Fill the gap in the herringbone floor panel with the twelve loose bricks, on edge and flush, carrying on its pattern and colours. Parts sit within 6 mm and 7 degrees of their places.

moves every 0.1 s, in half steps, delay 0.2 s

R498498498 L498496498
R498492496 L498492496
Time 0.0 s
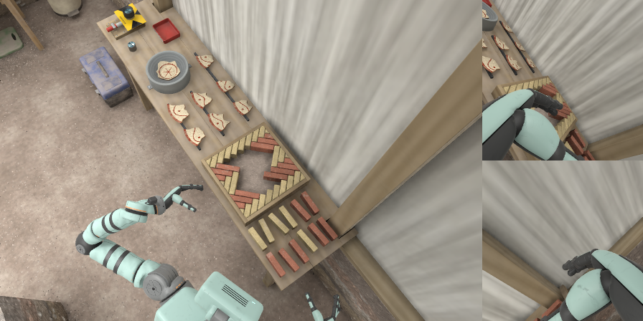C566 R561805269500521598596529494081t513490603i518589604m503590605e570803164 L461801348598510481486462409080t513510603i518411604m503411605e360835317

R496480496e492480493 L496482496e496480496
R496468494502500498500e483460489 L496470496502500498500e491464489
R494458494e479442484 L494458494e489450489
R494452494e477434486 L494452494e490442493
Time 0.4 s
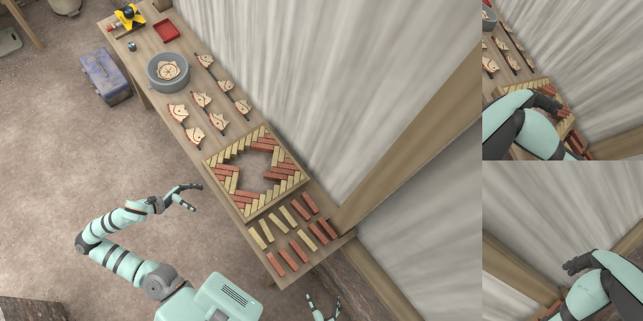C566 R561802269500520598596528494081t513490603i518589604m503590605e568799162 L461797348598509481485463408080t513510603i518411604m503411605e359832316

R498444496e473428486 L496444496e492436497
R500448498e473430488 L500448498e494438500
R500456498e475436488 L500456498e492444497
R500462498e479440490 L500462498e492452497
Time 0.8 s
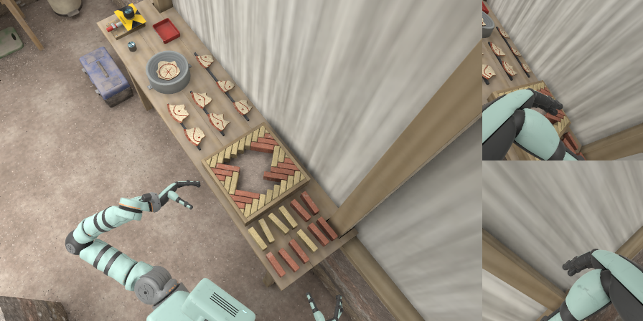C566 R560791268500520598596528494081t513490603i518589604m503590605e564788160 L460787347598509480485463408080t513510603i518411604m503411605e358822315

R500460498e479438492 L500460498e494452500
R500458498e477436492 L500456498e494450500
R500462496e477436492 L498458498e494450498
R500460496e476436494 L498460500e494450498
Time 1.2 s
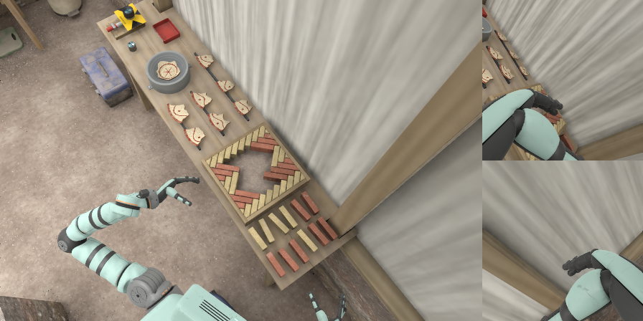C566 R560783269500520598596528494081t513490603i518589604m503590605e559774158 L460778347598509480485463408080t513510603i518411604m503411605e356810314

R500458498e476434496 L500458498e494450500
R500460498e476434496 L502458498e496450500
R500458500e474434498 L500456500e496450500
R500458500e478438498 L500460498e498454502
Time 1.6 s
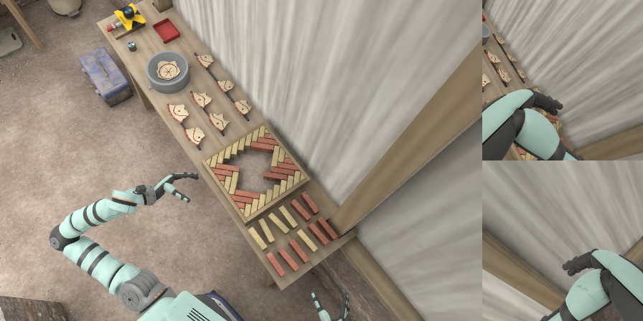C566 R560774268500520598596528494081t513490603i518589604m503590605e554760156 L460770347598509480485463408080t513510603i518411604m503411605e355799314

R500460498e480440498 L500460498e498456502
R500460498e478438500 L500458500e498454502
R502458498e478438500 L502458500e500454502
R502462498e480442502 L502462498e500456502
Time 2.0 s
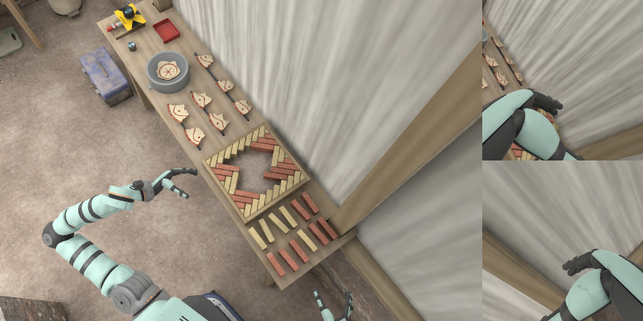C566 R561766269500520598596528494081t513490603i518589604m503590605e549746156 L460761347598509480485463408080t513510603i518411604m503411605e354789314

R502472498498500502500e484444505 L500470498500500502500e498462500
R500482500e490458505 L500482500e500476502
Re496480504 L502492500e502492504
R502498498 Le504502504
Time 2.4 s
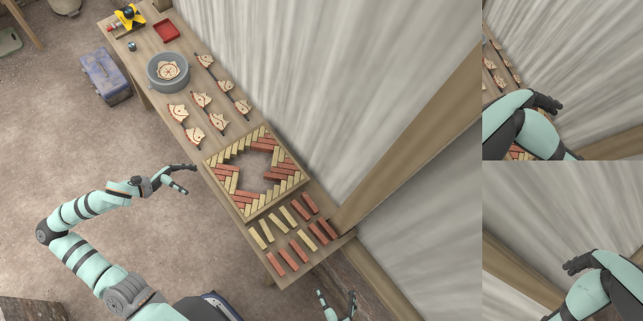C566 R561759269500521598596529494081t513490603i518589604m503590605e544733156 L460754348598510480485463408080t513510603i518411604m503411605e354780315

hold
hold
hold
hold
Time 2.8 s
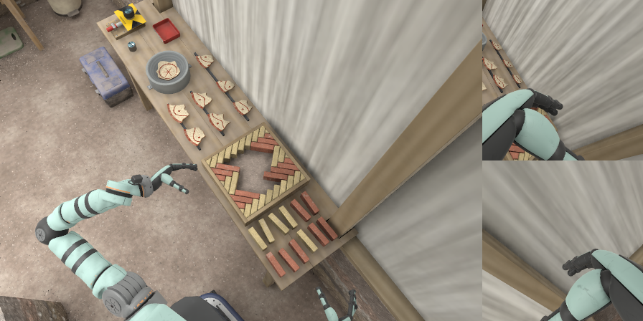C566 R561759269500521598596529494081t513490603i518589604m503590605e544731157 L461754348598510480486462408080t513510603i518411604m503411605e354779315

B502505501
R498496498 B505513502
B508521502
B512529503
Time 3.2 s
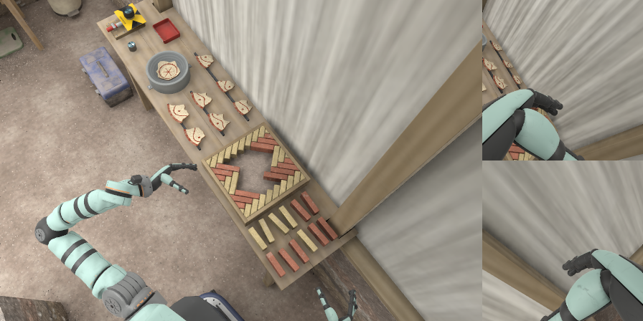C566 R561759270500520598595529494081t513490603i518589604m503590605e544731158 L460754348598510481486463408080t513510603i518411604m503411605e354779316

B515536505
L495500508498500500500 B517543506
B519549506
B522554507
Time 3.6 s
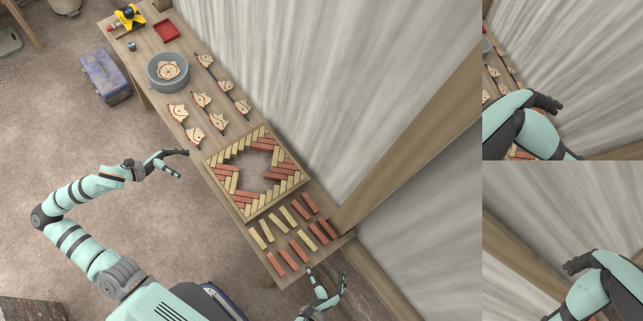C566 R554759286498521598596529495081t513490603i518589604m503590605e539731171 L453754363598510482487463408080t513510603i518411604m503411605e348779327

B523558507
L498498504 B524562508
B525564508
B526564508
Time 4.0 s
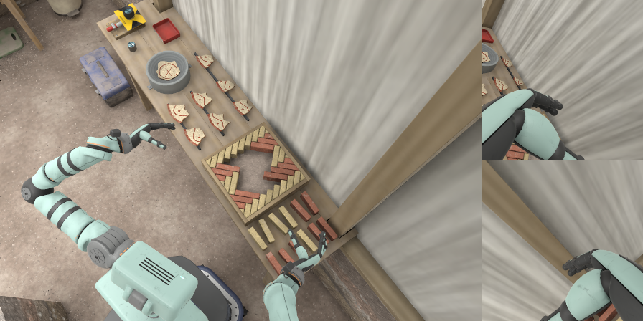C566 R541759315496521598596529498081t513490603i518589604m503590605e528731203 L438754390598510484489462408080t513510603i518411604m503411605e332779354

B525564508
B524562508
B524559508
B523556507
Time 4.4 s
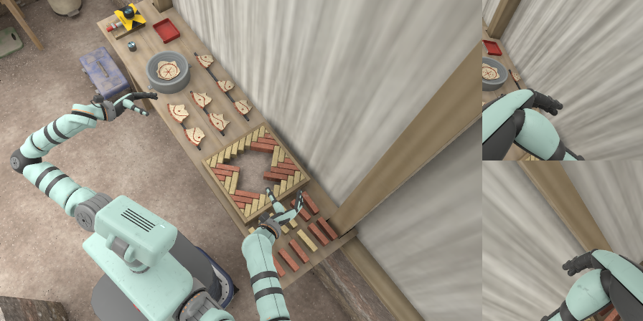C566 R527759347494521598596529500081t513490603i518589604m503590605e516731232 L421754419599510487491462408080t513510603i518411604m503411605e317779379

B521552506
B518546506
B515540505
B513533504
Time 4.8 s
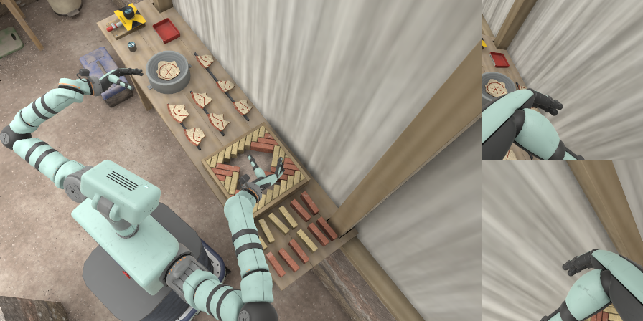C566 R516759368492521597596529502081t513490603i518589604m503590605e509731251 L409754439599510488493462408080t513510603i518411604m503411605e307779395

B510525503
B507516502
B503508501
hold
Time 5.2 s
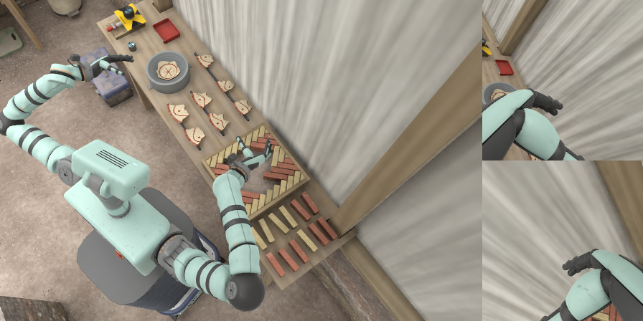C566 R508759382491521597596529503081t513490603i518589604m503590605e502731266 L401754451599510489494462408080t513510603i518411604m503411605e299779407

hold
hold
hold
hold
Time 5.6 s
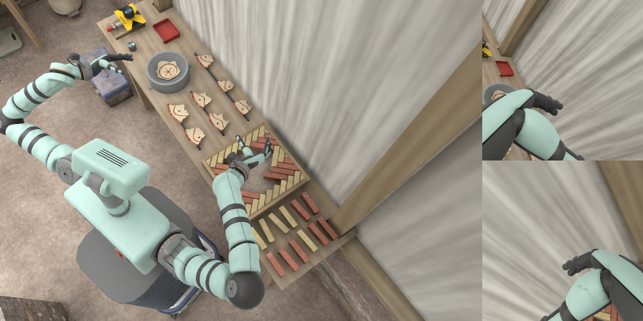C566 R508759382491521597596529503081t513490603i518589604m503590605e501731269 L401754451599510490494462408080t513510603i518411604m503411605e298779409

hold
hold
hold
hold
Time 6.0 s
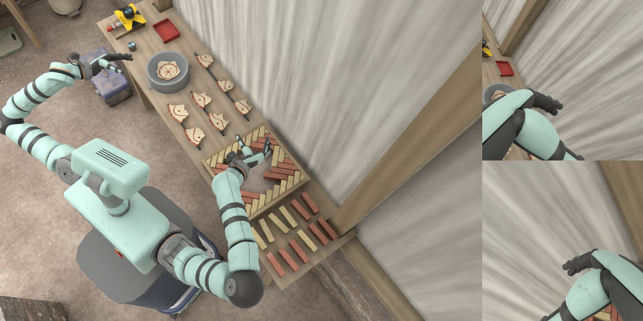C566 R508759383491521597596529503081t513490603i518589604m503590605e501731269 L400754452599510490494462408080t513510603i518411604m503411605e298779409

Rm500499500
Ri498500500m500484499
Ri496500500m500463488
Ri496500500m501452468
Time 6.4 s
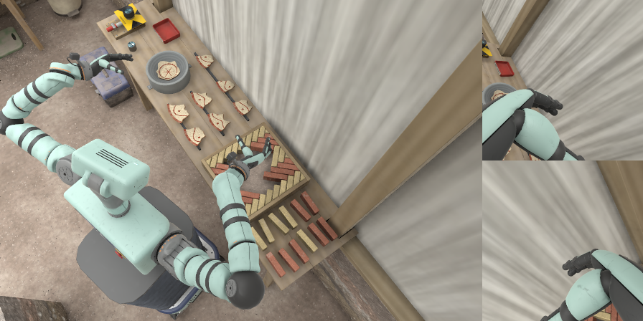C566 R508759383491521597596529503081t513490603i517589604m503586605e501731269 L401754451599510490494462408080t513510603i518411604m503411605e298779409

Ri497500500m502463463
Rm501483472
hold
Rm500498494
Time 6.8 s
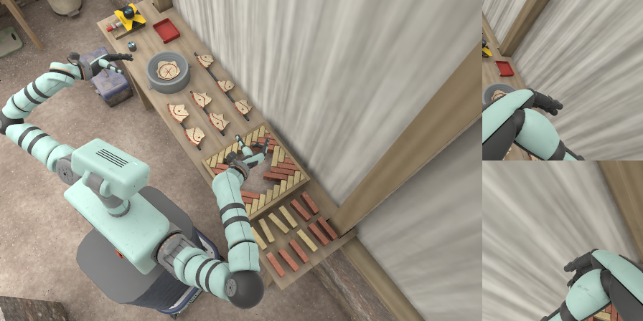C566 R508759383491521597596529503062t513490603i514589604m505538573e501731269 L400754452599510490494462408080t513510603i518411604m503411605e298779409

Rm500500496
hold
R500502496500500506500
R500508494501500516500
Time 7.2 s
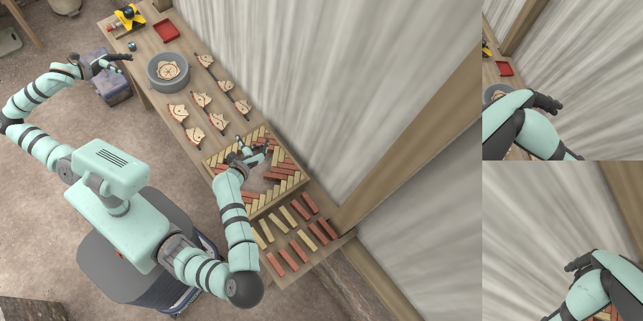C566 R508759383491521597596529503061t513489603i513589604m505537563e501731269 L401754452599510490494462408080t513510603i518411604m503411605e298779409

R501512492502502526500
R501518490503502536500
R499522488505502544500e515522485
R495526488506502555500e517526483
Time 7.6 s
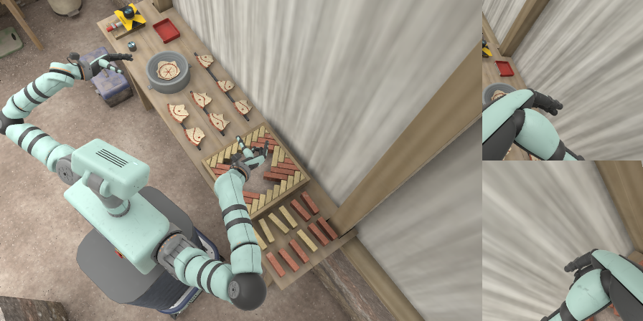C566 R508761382489518598590543502061t513489603i513589604m505537563e502733268 L400754452599510490494462408080t513510603i518411604m503411605e298779409

R491526487509502567500e519532481
R489522487510504577500e522538478
R485516487514504583500e524544476
R485508487517506592500e524550474
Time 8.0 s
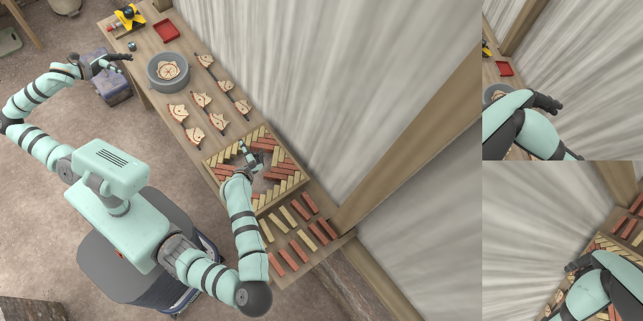C566 R507767380485506599562578505061t513489603i513589604m505537563e506738265 L400754452599510490494462408080t513510603i518411604m503411605e298779409

R487498485520508600500
R493486485522510606500
R503476486525512612500
R517470485529514619500
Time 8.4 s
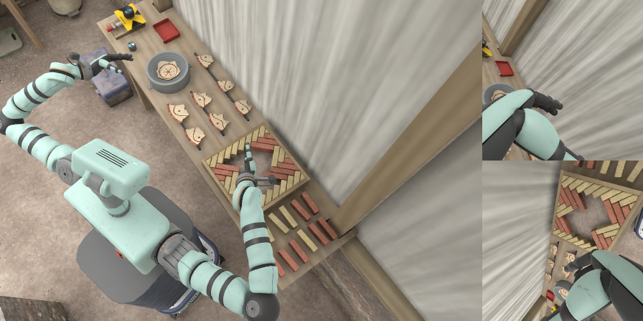C566 R504767377498481598486597519061t513489603i513589604m505537563e513753257 L401754451599510490494462408080t513510603i518411604m503411605e298779409

R534468481529516621500
R550470476528520625500
R566480471528522629500e502580472
R581494466528522631500e496582474
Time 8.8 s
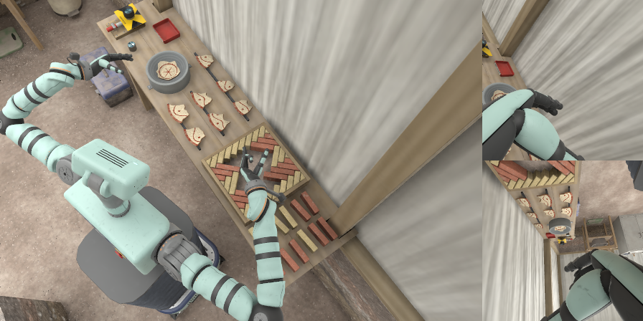C566 R513760373535474590420542543061t513489603i513589604m505537563e515769252 L401754451599510490494462408080t513510603i518411604m503411605e298779409

R591512461526524632500
R591536459522522630500
R585556459520522630500e483584485
R573574460518520628500e477584482
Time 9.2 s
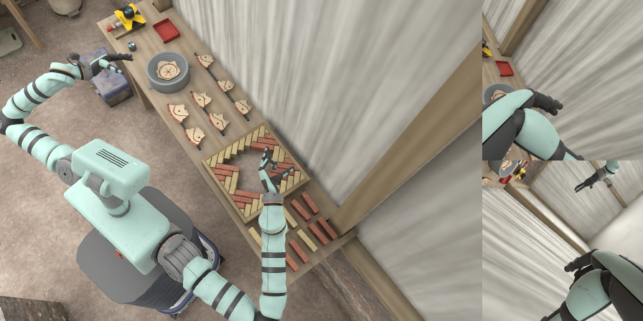C566 R533765365561508579433451556061t513489603i513589604m505537563e514787246 L401754451599510490494462408080t513510603i518411604m503411605e297779409

R555590462514514623500e473578486
R537596467513510619500e471572490
R516598471509508615500e470568496
R500598476508504609500e468562496
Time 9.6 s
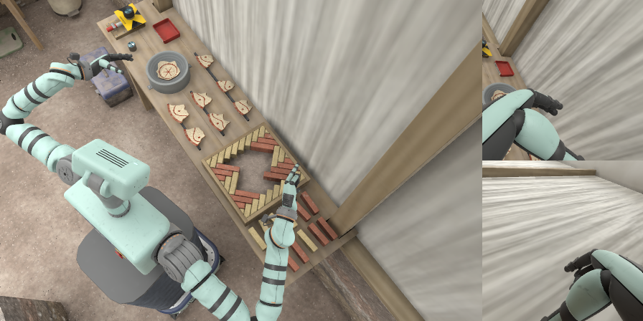C566 R545783357545547576500415553061t513489603i513589604m505537563e510800244 L401754451599510490494462408080t513510603i518411604m503411605e298779409

R486594479504500601500e468552496
R476590478497498590500e468544496
R468590475490498579500e468534494
R464594469479496567500e473522490
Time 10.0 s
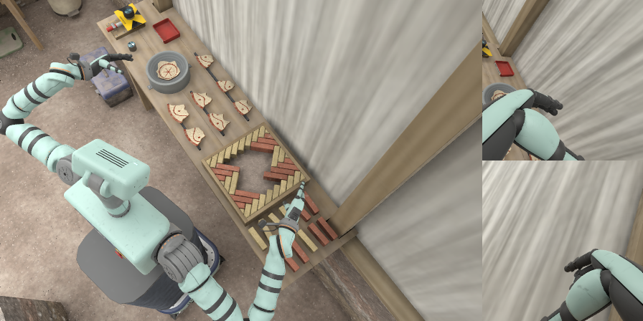C566 R542808352496563578568445549061t513489603i513589604m505537563e501817242 L401754451599510490494462408080t513510603i518411604m503411605e298779409

R467590463468494548500e481506488
R473576462463492531500e489496487
R481560462466492519500e495490490
R487546467473494512500e497488490
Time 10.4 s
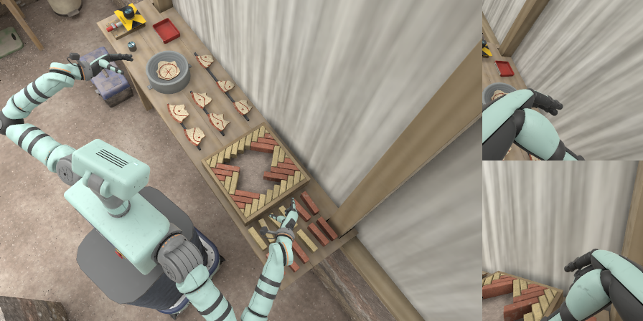C566 R534828344467570563580485558061t513489603i513589604m505537563e495820240 L401754451599510490494462408080t513510603i518411604m503411605e298779409

R490530475479494506500e500490494
R493518483486496503500e500492496
hold
hold
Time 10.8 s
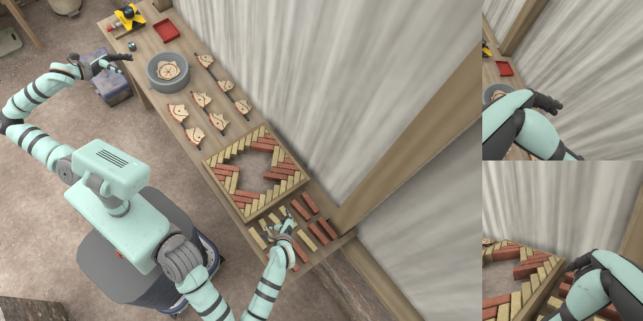C566 R531836338460576551578499562061t513489603i513589604m505537563e495819239 L401754451599510490494462408080t513510603i518411604m503411605e298779409

hold
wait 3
R500494498
hold
hold
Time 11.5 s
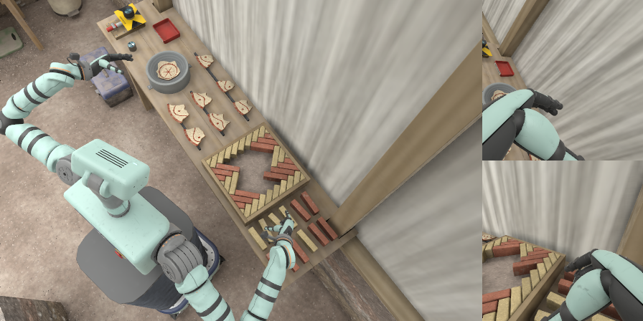C566 R531836338460577550578500562061t513489603i513589604m505537563e495818238 L401754451599510490494462408080t513510603i518411604m503411605e297779409

R514506497t500501500i500499500
R530514496t500506501i500494501
R542518495t500512501i500489501
R548520496t500515501i500485501
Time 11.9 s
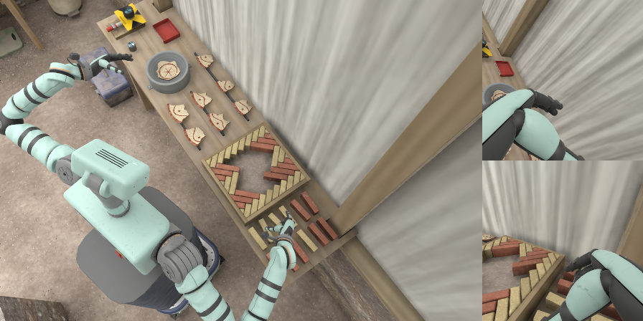C566 R534837337460577550578500562060t513490603i513588604m505537563e496818239 L400754451599510490494462408080t513510603i518411604m503411605e297779409

R551522494t500513500i500486500
R551522494t500512500i500487500
R551522494t500513500i500488500
R551522494t500507500i500495500m500500499
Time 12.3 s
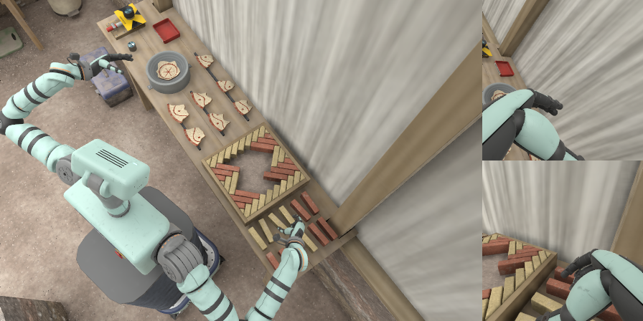C566 R544842336460577550578500563036t513506604i513571605m505537563e499820244 L401754451599510490494462408080t513510603i518411604m503411605e297779409

R551522494500500500500t501519497i501483497m501500497
R549522494t500501500i500497500m501500500e516518531
R549522494t500499500
R551524494t499496501i499505501m500500501
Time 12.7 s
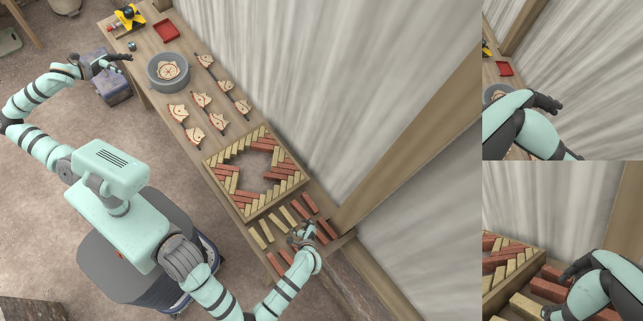C566 R556848335459577550578500563014t513520604i514557604m505537561e503823250 L401754451599510490494462408080t513510603i518411604m503411605e297779409

R551524494
R546524496t500501500
R544528495
R542532495
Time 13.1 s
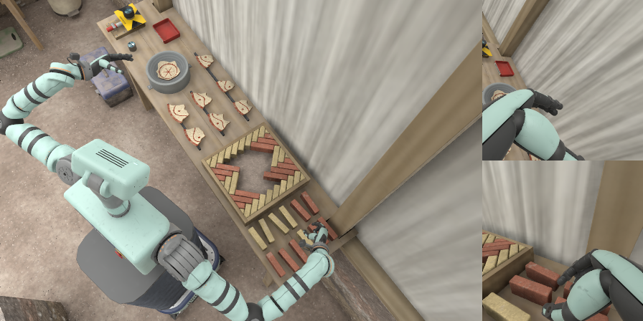C566 R567854334459576550578500563019t513517604i513560605m505537562e507826257 L401754451599510490494462408080t513510603i518411604m503411605e297779409

R537538495
R529540494
R516536497
R506532498
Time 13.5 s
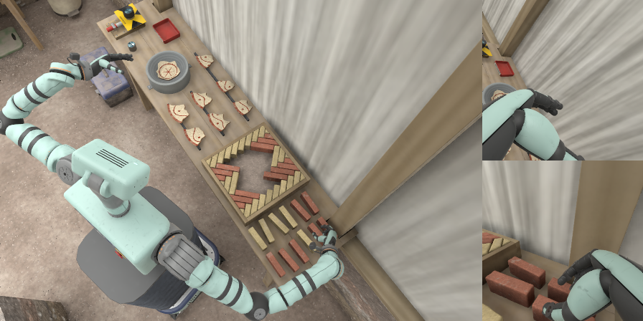C566 R575861333459577550578500563018t513518604i513561605m505537562e510827264 L401754451599510490494462408080t513510603i518411604m503411605e297779409

R500518498
hold
hold
hold
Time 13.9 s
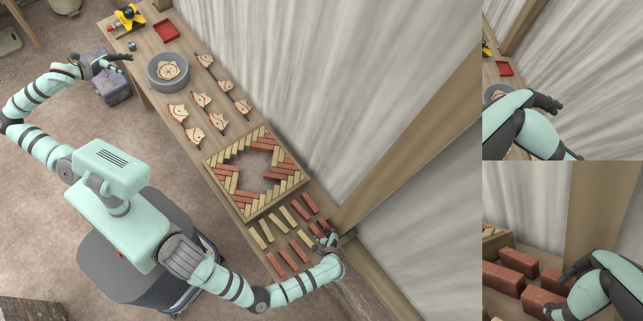C566 R578868333459577550578500563018t513518604i513561605m505537562e511829268 L401754451599510490494462408080t513510603i518411604m503411605e297779409

R498508500
R498518500
R498520498
R498516498
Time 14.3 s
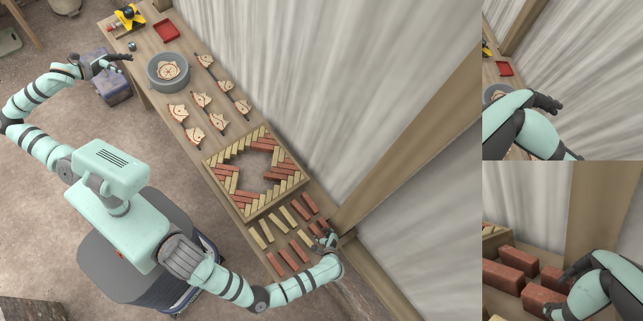C566 R577871333460577550578500563018t513518604i513561605m505537562e511830269 L401754451599510490494462408080t513510603i518411604m503411605e297779409

R498508500
hold
hold
hold
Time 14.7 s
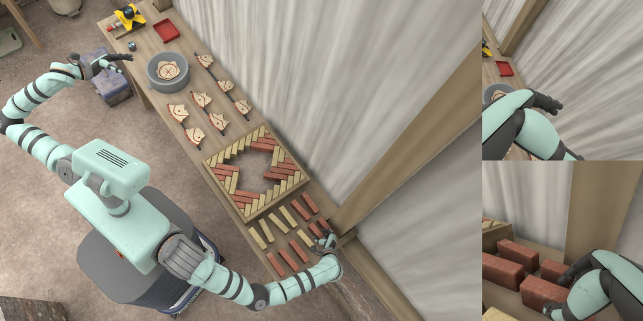C566 R577873333460577550578500563018t513518604i513561605m505537562e510831270 L401754451599510490494462408080t513510603i518411604m503411605e297779409

hold
R498496498500502498500t500502500i500498500
R498496496t500505500i500496500
hold
Rt500504500i500496500
R500496500t500504500i500501500
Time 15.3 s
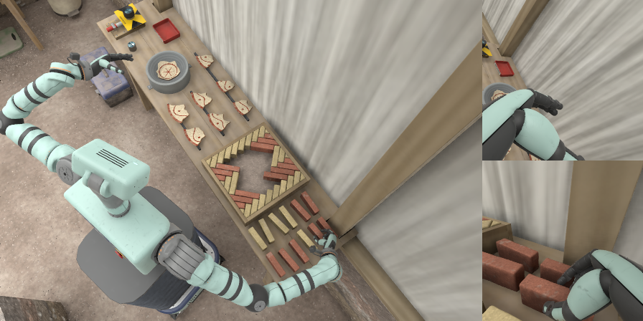C566 R577873333461577550578500562015t513521604i513558605m505537562e510832270 L401754451599510490494462408080t513510603i518411604m503411605e297779409

Rt500504500i500501500
Rt500502499i500496499
Rt500506498i501491498m500500498
Rm500500497
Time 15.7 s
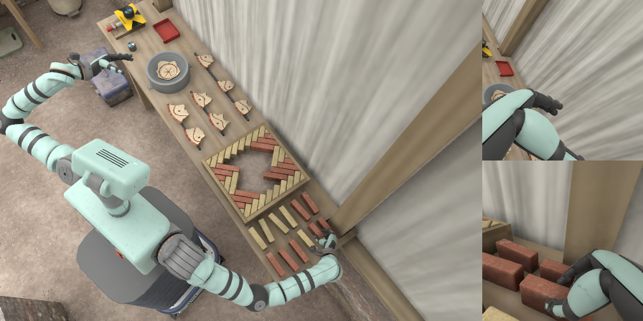C566 R577873333461577550578500562012t513524605i513559605m505537562e510831270 L401754451599510490494462408080t513510603i518411604m503411605e297779409

R498492498t501507498
R498468498m500500497
R498440500
R492416503500496500500m500500497
